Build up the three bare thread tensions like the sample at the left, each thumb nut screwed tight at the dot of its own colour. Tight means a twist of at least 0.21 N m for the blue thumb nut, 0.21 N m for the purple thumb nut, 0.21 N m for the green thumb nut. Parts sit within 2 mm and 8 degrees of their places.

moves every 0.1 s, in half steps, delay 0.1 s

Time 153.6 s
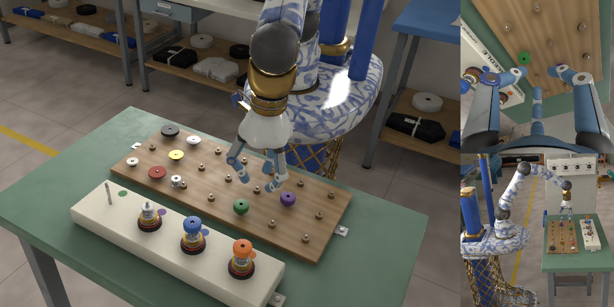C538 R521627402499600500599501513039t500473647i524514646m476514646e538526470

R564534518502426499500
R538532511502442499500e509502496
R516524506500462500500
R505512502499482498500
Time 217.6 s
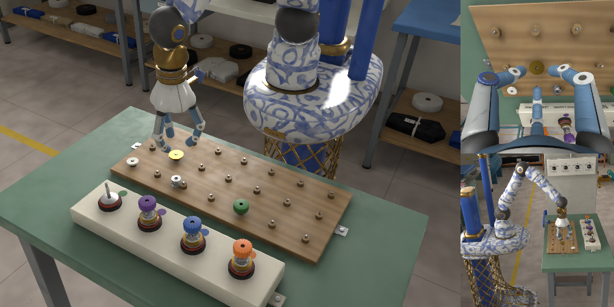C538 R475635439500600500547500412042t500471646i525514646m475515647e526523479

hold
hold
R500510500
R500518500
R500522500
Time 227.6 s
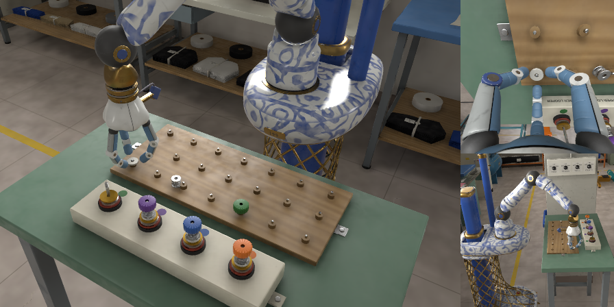C538 R452642433500600500547500412031t500476646i520512646m479512646e510536468

Rt500505499i494496498m506497498
Rt500498502i503502502m498501502
Rt500502502i499500502m501499502
Rt500502501i500500502m501499502
Rt500505500i497498501m503498501
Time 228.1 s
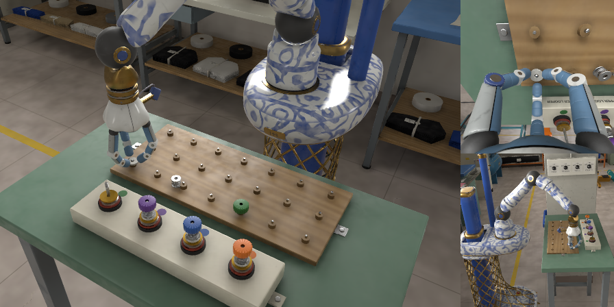C538 R452642433500600500547500412023t500479646i516509646m484509646e510536468

Rt500505500i496497500m505497500
Rt500505500i496497500m505497500
Rt500505500i495497500m505497500
Rt500505500
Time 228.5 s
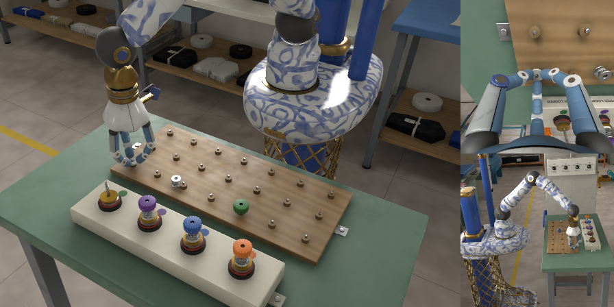C538 R452642432500600500547500412013t500485647i513507647m488507647e510536468

Rt500506497i492496496m508496495
Rt500511493i486492490m515492490
Rt500513492i483490488m518490488
Rt500514492i481490487m519489487
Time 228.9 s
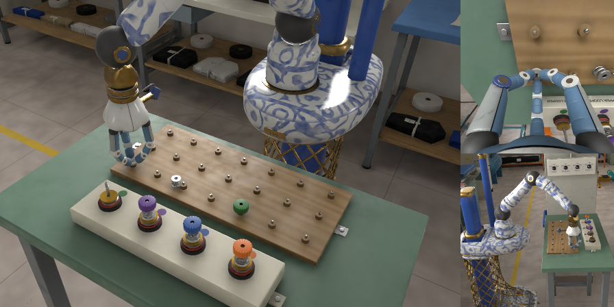C538 R452642433500600500547500412011t500487647i512506647m489506647e510536468

Rt500515492i480489487m520489487
hold
Rm520489486
R500494500
R500478500
R499452494
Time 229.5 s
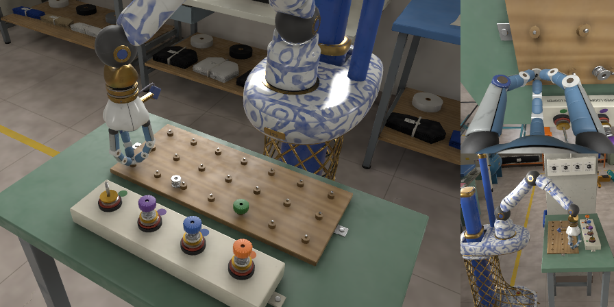C538 R452641433500600500547500412011t500486647i512506647m489506647e510536468

R499424483
R496418460
R493428430e504514476
R490450409e493538457
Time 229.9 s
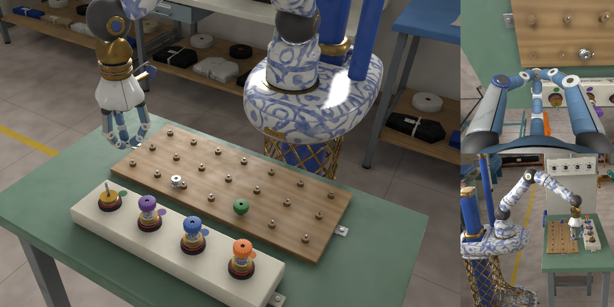C538 R451626426500600500547500412011t500486647i512506647m489506647e513533470

R489472397
R489490397
R490502405
R493510428
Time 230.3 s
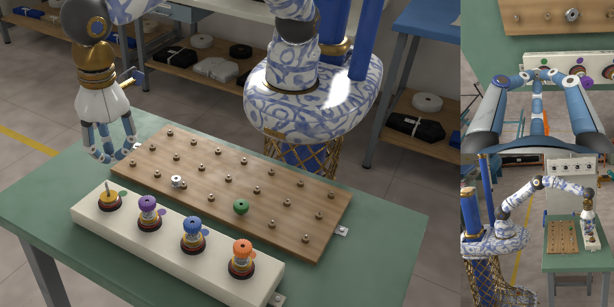C538 R449620405500600501547501412011t500486647i512506647m489506647e509544460

R496516458
R500514480
R501508493
hold
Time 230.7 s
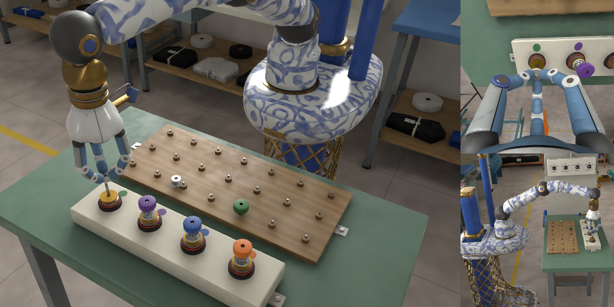C538 R449622396500600500547500412011t500486647i512506647m489506647e505555454

hold
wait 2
R497504499
R496508497
R499510498
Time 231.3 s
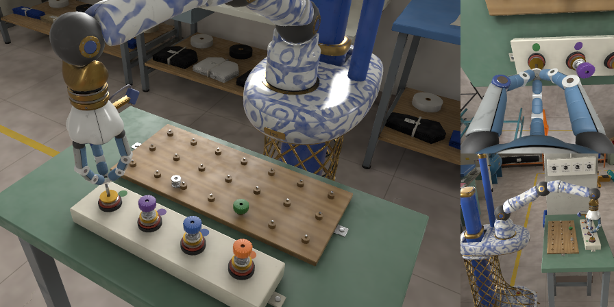C538 R448623396500600500547500412011t500486647i512506647m489506647e505555454

R500512500
R500514500
R500518500
R500522500
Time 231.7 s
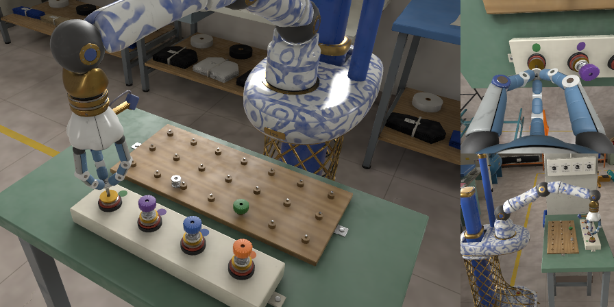C538 R448626396500600500547500412011t500486647i512506647m489506647e505556454

R500524500
R500524500
R500518500
R500512500
